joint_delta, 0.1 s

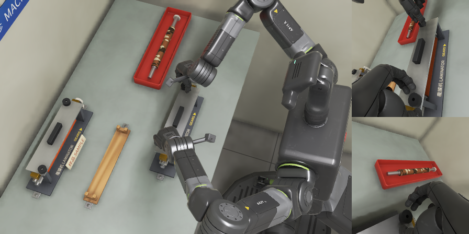R joints 135 21 -118 110 -91 92 -49, 486 -126 125, 0 -1 -100, 63 -77 0, 35, tips 15 22 124, 24 72 125, 7 72 125, -10 40 66, -21 39 60. L joints 154 43 -144 123 113 -27 8, 443 132 125, 0 0 -100, -63 78 0, 35, tips 15 -22 125, 24 -72 125, 6 -72 126, -10 -41 66, -21 -39 60. Torso joints 181. Base. Camera 219 784 1456, 16 -49 -85, -95 -33 1

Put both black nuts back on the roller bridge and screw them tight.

R500547513549437451400500t500499500i500499500m500500500r500500499l500500499 L548450462541316515832499t500501500i500501500m500500500r500500499l499500500 T499 B500500500
